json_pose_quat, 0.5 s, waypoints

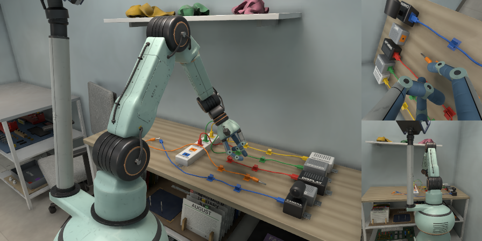R 415 -170 115, 1 -65 -76, 0 76 -65, 31, tips 0 29 103, 18 10 146, -18 10 147. Base. Camera -431 -518 622, 73 57 -37, 60 -80 -3
{"arm": {"position": [0.415, -0.170, 0.115], "rotation": [0.006, -0.003, 0.938, -0.346], "gripper": 0.031, "thumb": [0.000, 0.029, 0.103], "index": [0.018, 0.010, 0.146], "middle": [-0.018, 0.010, 0.147]}, "base": [0.000, 0.000, 0.000]}

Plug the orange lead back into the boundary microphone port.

{"arm": {"position": [0.424, -0.165, 0.055], "rotation": [0.004, -0.004, 0.940, -0.342], "middle": [-0.018, 0.010, 0.146]}}
